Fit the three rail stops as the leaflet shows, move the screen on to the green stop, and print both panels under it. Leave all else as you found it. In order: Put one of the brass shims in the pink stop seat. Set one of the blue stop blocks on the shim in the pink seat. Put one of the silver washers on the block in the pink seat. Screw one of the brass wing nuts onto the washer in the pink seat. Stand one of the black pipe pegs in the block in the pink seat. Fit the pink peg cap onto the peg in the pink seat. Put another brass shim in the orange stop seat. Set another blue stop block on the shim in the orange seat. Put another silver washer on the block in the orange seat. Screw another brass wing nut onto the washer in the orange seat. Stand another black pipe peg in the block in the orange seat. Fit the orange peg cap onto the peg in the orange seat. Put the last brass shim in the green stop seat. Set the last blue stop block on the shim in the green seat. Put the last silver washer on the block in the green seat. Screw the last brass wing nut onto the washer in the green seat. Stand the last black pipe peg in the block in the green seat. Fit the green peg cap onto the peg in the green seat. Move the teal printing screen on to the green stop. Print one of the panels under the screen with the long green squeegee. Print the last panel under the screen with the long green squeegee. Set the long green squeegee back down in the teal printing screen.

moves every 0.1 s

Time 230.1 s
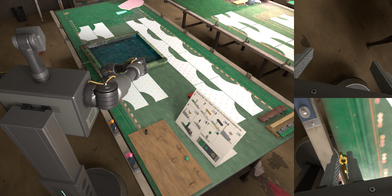C544 R426774522500600499590500544016e477679505 L293768534525585547597480485110e233671473

R443502534501488500500
R451513530501490500500
R463525523501492500500
R480527513501495500500
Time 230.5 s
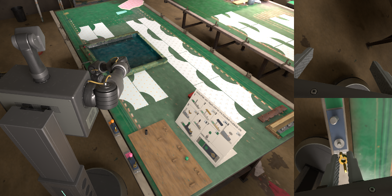C544 R405779535501600499582500557016e452682509 L293768534525585547597479485110e233671473

R493522505501497501500
R501512501
hold
R501500500500500500500
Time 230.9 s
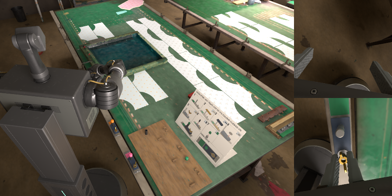C544 R404785536500600500580500559016e448685508 L293768534525585547597480485110e233671473

hold
hold
R500501500
hold
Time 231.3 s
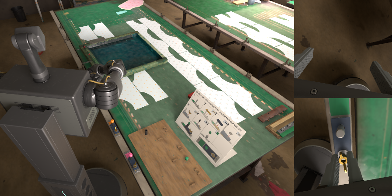C544 R403785536500600500580500560016e448686508 L293768534525585547597479485110e233671473

R500503499
R500504500
R500505500
R500504500
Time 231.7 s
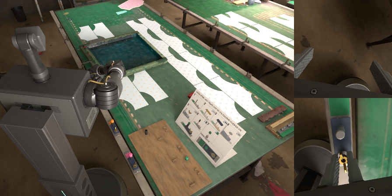C544 R403787536500600500580500560016e447686507 L293768534525585547597479485110e233671473

hold
hold
R501501500500520500500
R502501500500540500500
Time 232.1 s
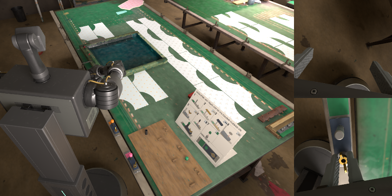C544 R403787536500600500585500552016e447687507 L293768534525585547597479485110e233671473

R502501500500550500500
R502501500499551500500
R502501500499551500500
R502501499500552500500
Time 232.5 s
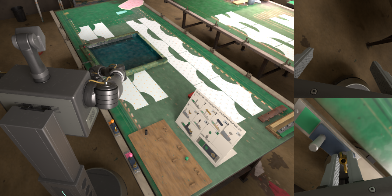C544 R404787536500600500599500484016e449693505 L293768534525585547597479485110e233671473

R502501499500551500500
R502501499500551500500
R501501499500552500500e501509496
R501501498500551500500e501504498
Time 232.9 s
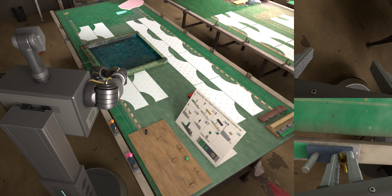C544 R405787536500600500564500423016e450697503 L293768534525585547597479485110e233671473

R501501498500552500500e501500500
R501501498500551500500e501500500
R500501498500551500500e500500501
R500501498500551500500e500500501
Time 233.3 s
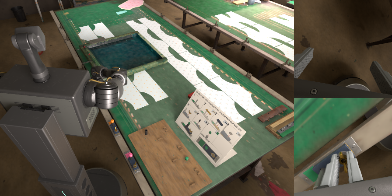C544 R405787535500600500496500400016e451697503 L293768534525585547597479485110e233671473

R500501498500551500500
R500501499499547500500e500500499
R500500499499532500500
R500499500
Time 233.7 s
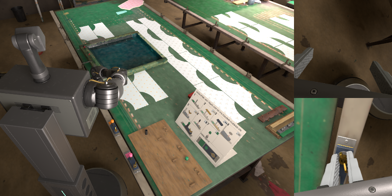C544 R405787535500600500439500420016e451697503 L293768534525585547597479485110e233671473

R500499500500502500500
hold
hold
R500499500500500500511
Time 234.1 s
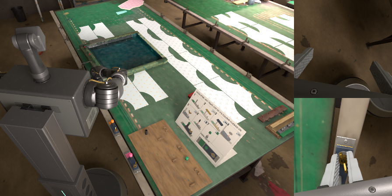C544 R405787535500600500438500422016e451697503 L293768534525585547597479485110e233671473

R500498500500500500524e501496502
R497494499e501493503
R496492497e501492503
R499494492e505491503
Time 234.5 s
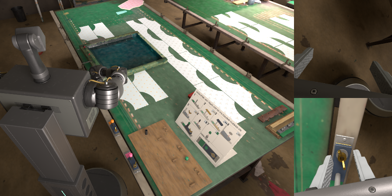C544 R404785534500600500438500422040e451695504 L293768534525585547597479485110e233671473

R505497488e513492502
R507499485e514493502
R503501484e510494502
R496500486e502494502
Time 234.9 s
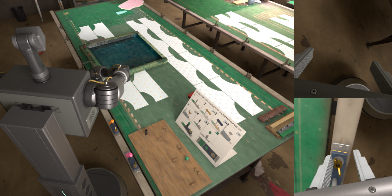C544 R405785529500600500438500422040e455692505 L293768534525585547597479485110e233671473

R492500489500500500500e497496502
R486500492e491498501
R483500495
R482500501
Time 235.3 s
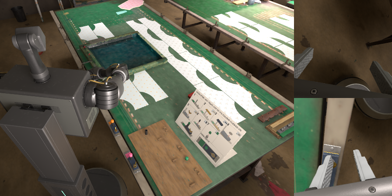C544 R401785526500600500438500422040e452691506 L293768534525585547597479485110e233671473

R483500507
R485500512
R489500515
R495500516
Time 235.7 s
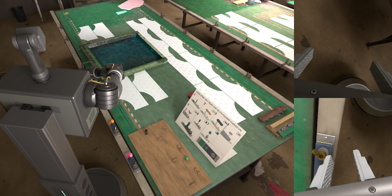C544 R395785530500600500438500422040e444691506 L293768534525585547597479485110e233671473

R501500515
R507500513
R511500511
R515500507
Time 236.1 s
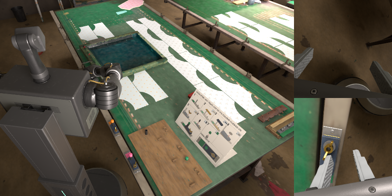C544 R397785534500600499438500422039e443690506 L293768534525585547597479485110e233671473

R517500501
R518500495
R517500490
R515500486
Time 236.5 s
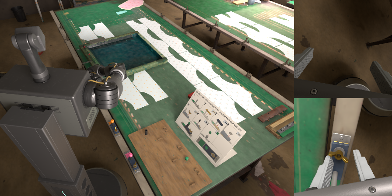C544 R403785534500600500438500421040e451690506 L293768535525585547597479485110e233671473

R510500484
R502500484
R496500485
R491500488
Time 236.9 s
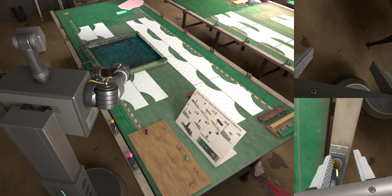C544 R405785528500600500438500422041e455691505 L293768534525585547597479485110e233671473

R487500491
R483500497
R481500502
R483500508e479496502
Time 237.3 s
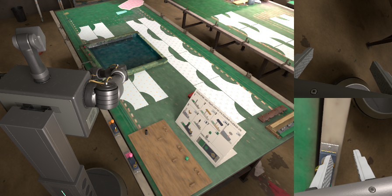C544 R399785526501600500438500422040e450692505 L293768534525585547597480485110e233671473

R485500511
R489500515
R495500516
R502500515
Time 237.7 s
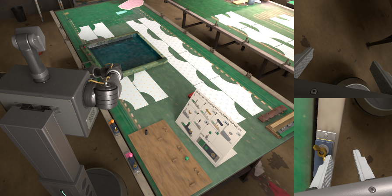C544 R395785531500600499438500422040e443691506 L293768534525585547597479485110e233671473

R507499514
R512500510
R514500507
R511500504
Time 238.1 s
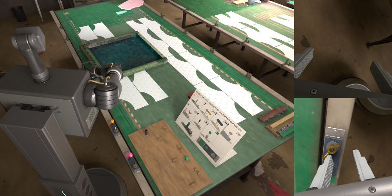C544 R398785535500600500438500422039e444690506 L293768534525585547597479485110e233671473

hold
hold
hold
R507500496
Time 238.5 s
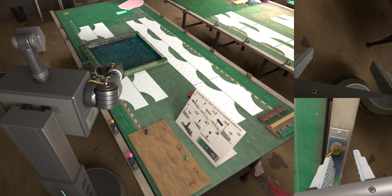C544 R400785536500600500438500422040e445690506 L293768534525585547597479485110e233671473

R514500493
R517500488
R514500485
R508501484
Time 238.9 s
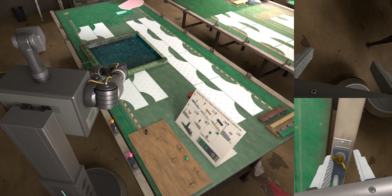C544 R405785532500600500438500422040e453691506 L293768534525585547597479485110e233671473

R501500485
R495500486
R491500488
R487501491
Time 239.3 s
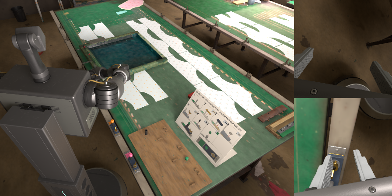C544 R404785527500600500438500422040e455692505 L293768535525585547597479485110e233671473

R484500496
R482500502
R483500508
R485500513
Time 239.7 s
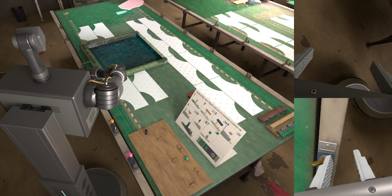C544 R398786527501600500438500422040e448692505 L293768534525585547597480485110e233671473

R489500515
R496499516
R502499515
R508500513
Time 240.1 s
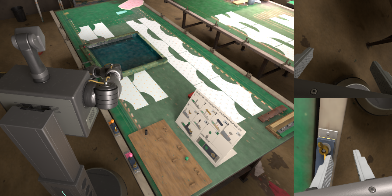C544 R395786532500600499438500422039e443691506 L293768534525585547597479485110e233671473

R511500511
R515500506e512495502
R518501501
R518501495
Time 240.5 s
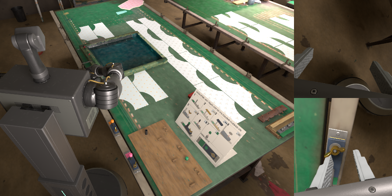C544 R400786535500600500438500422039e446690506 L293768534525585547597479485110e233671473

R517500490
R514500485
R509500483
R501500484
